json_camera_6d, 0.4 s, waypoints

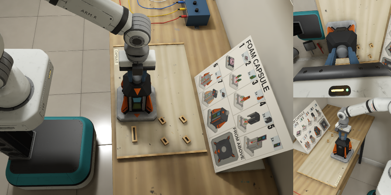R -33 -68 842, -4 49 87, 100 -3 6, 33. Base. Camera 911, 4 -48 -87
{"arm": {"position": [-0.033, -0.068, 0.842], "rotation": [-0.056, -0.873, 0.484, 0.998, -0.030, 0.062], "gripper": 0.033}, "base": [0.000, 0.000, 0.000]}

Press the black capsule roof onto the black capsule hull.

{"arm": {"position": [-0.033, -0.064, 0.849], "rotation": [-0.056, -0.873, 0.484, 0.998, -0.030, 0.062], "gripper": 0.029}, "base": [0.000, 0.000, 0.000]}
